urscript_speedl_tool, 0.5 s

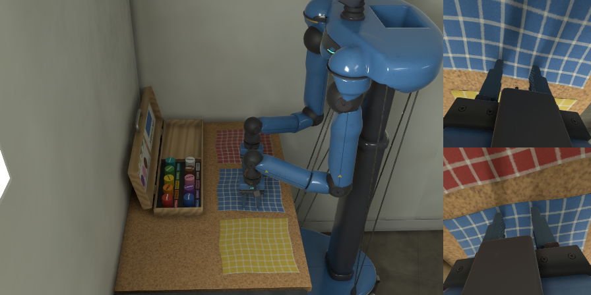R 131 1315 1594, 0 100 0, 100 0 -5, 45. L 122 1315 1376, 0 100 0, 100 0 -4, 44. Base. Camera 2154, 0 60 80, 100 -1 0

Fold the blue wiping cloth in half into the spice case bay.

speedl(in_tool([0.000, 0.000, 0.016, 0.00, 0.00, 0.01]), a=5) # right
rq_move(141) # right
speedl(in_tool([0.000, 0.000, 0.016, 0.00, 0.00, 0.00]), a=5) # left
rq_move(135) # left
set_base([0.000, 0.000, 0.000])
